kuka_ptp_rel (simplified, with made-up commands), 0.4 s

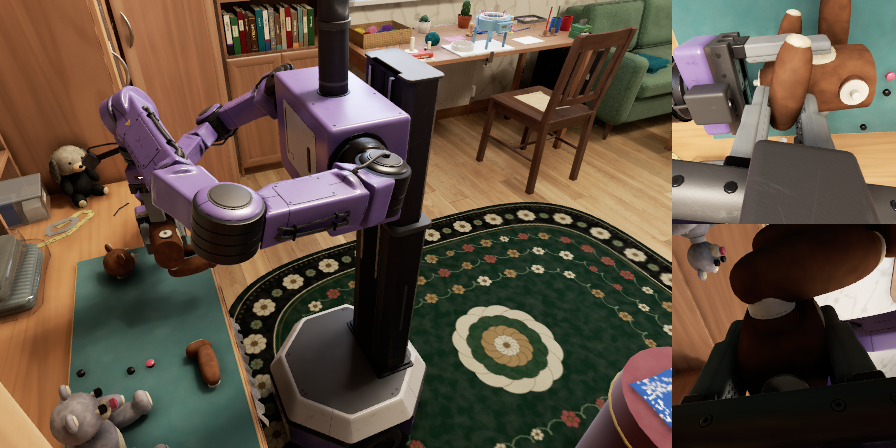R joints 48 46 111 107 143 40 74, 441 40 172, -2 100 1, -100 -2 -2, 56. L joints 101 22 94 99 -38 -119 -76, 440 7 229, 0 0 -100, 26 97 0, 25. Torso joints 667. Base. Camera 398 822 757, -31 -73 -61, -92 40 0

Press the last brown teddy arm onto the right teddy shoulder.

R: PTP_REL {A1 0.00, A2 0.09, A3 0.00, A4 0.11, A5 0.04, A6 -0.04, A7 0.02}
R: GRIP(47.3)
L: PTP_REL {A1 -1.61, A2 1.06, A3 -0.49, A4 1.40, A5 -2.31, A6 1.30, A7 -0.65}
L: GRIP(0.0)
